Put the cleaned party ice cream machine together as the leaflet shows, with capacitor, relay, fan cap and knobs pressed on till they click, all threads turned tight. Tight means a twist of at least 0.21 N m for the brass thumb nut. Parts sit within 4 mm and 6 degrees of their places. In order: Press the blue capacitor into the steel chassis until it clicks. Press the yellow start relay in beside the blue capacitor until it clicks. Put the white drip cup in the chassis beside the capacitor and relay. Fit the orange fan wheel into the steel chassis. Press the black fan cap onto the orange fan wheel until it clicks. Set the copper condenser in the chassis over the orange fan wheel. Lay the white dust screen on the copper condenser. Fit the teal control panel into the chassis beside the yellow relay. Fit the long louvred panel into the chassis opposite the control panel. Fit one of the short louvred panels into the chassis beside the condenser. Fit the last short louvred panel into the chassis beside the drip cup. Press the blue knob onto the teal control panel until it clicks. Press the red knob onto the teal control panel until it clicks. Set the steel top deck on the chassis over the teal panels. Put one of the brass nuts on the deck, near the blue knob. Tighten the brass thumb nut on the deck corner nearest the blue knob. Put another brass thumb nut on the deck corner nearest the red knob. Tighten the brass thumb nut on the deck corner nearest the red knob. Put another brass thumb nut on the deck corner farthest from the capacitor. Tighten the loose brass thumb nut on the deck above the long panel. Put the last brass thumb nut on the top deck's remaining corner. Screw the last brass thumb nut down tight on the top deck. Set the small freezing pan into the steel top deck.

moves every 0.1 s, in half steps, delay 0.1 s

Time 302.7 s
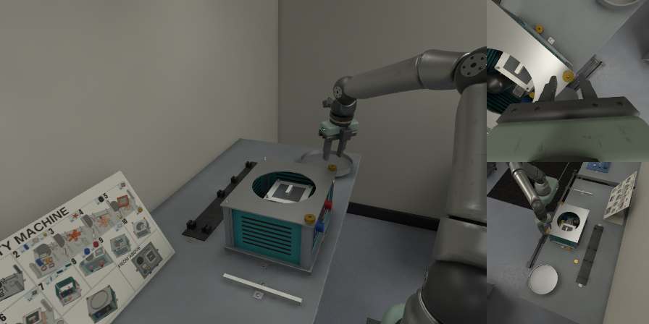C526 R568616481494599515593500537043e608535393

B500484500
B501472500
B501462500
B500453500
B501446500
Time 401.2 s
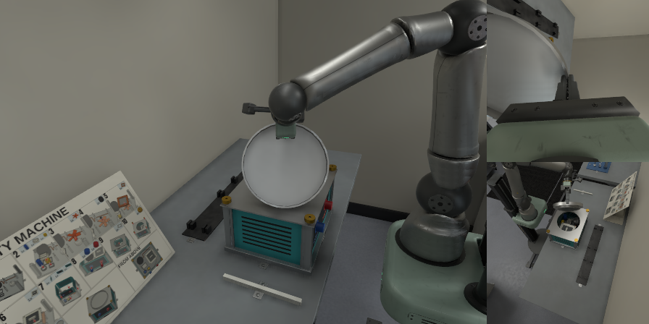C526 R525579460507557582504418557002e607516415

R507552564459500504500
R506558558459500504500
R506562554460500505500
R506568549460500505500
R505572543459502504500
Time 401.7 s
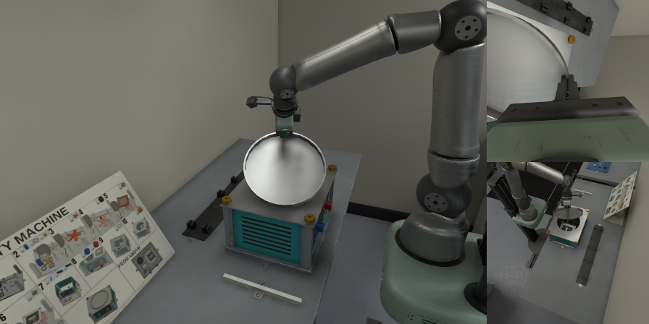C526 R527594476505583555506445583002e606516419

R503574537459502504500
R504576529460500505500
R505572522463500506500
R503566514468500503500
R502548508476502501500
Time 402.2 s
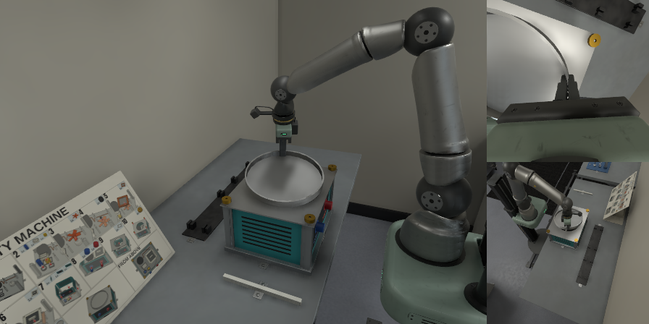C526 R527617486501599514508486599002e597521439

R502528504485502501500e495514537
R500510500
hold
hold
hold
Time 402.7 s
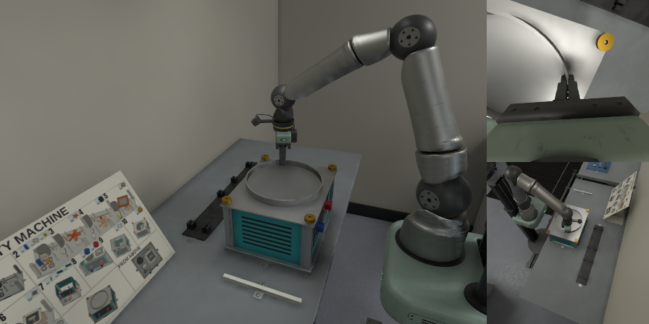C526 R528623487500600504508496600002e597523443

R500502500497500499500
R500508500493500499500
R501510502494500501500
R501506502496500502500
hold
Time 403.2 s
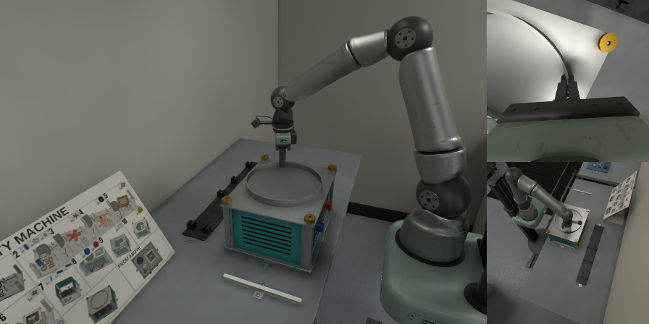C526 R528626487500600500508500600002e596524446

R501498502500500500500
hold
hold
R500502500500500500540
R500502500500500500540
R500500500500500500540
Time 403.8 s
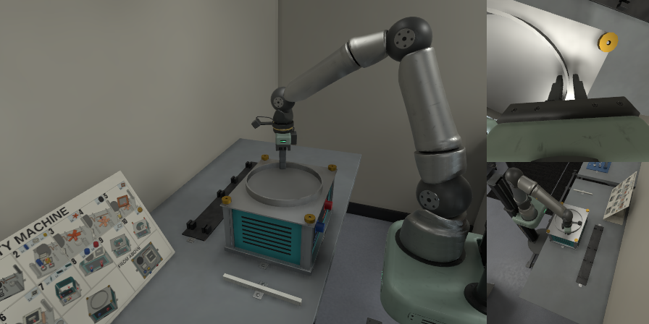C526 R528626487500600500508500600035e596524446

R500500500500500500518
hold
hold
R500492500
R500480500
R507460496
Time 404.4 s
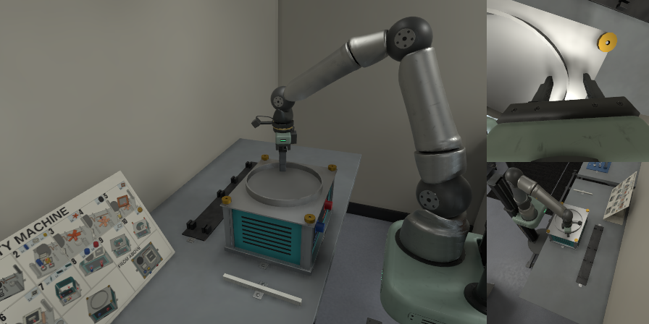C526 R528624487500600500508500600060e596524445

R519436490
R540426481
R566430470
R573438463
R568448466
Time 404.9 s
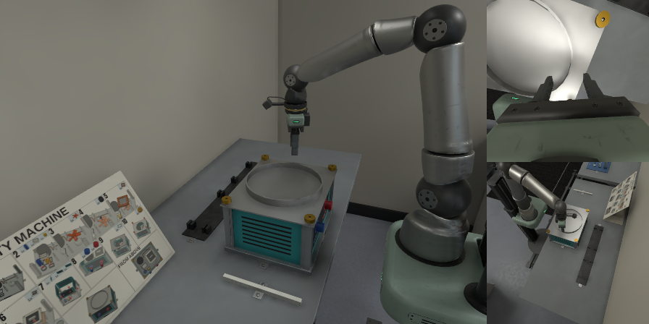C526 R541606481500600500508500600060e608517427

R552462475
R536474483
R522482491
R513490495
R507496496
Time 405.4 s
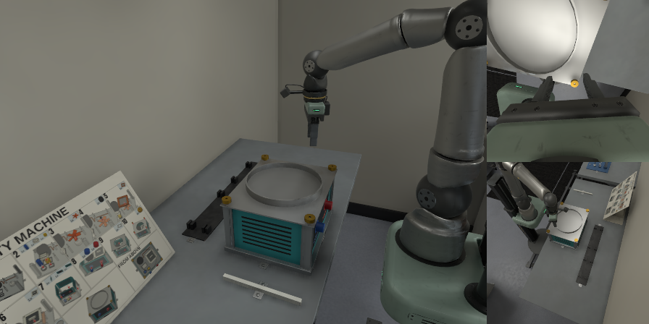C526 R550599477500600500508500600060e613515416

hold
R500500500
hold
hold
hold
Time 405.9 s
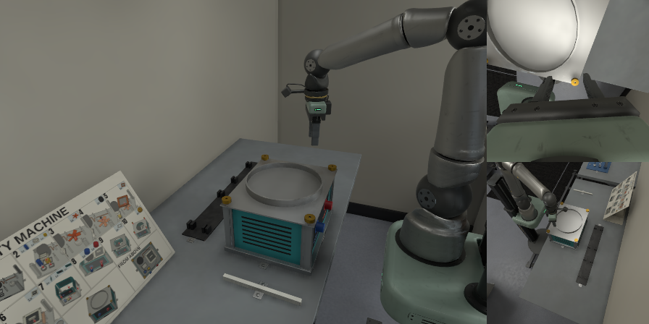C526 R551598476500600500508500600060e613515416

hold
hold
hold
hold
hold
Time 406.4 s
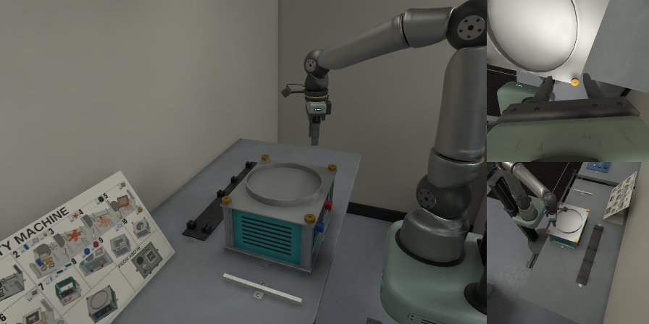C526 R550598476500600500508500600060e613515416

done
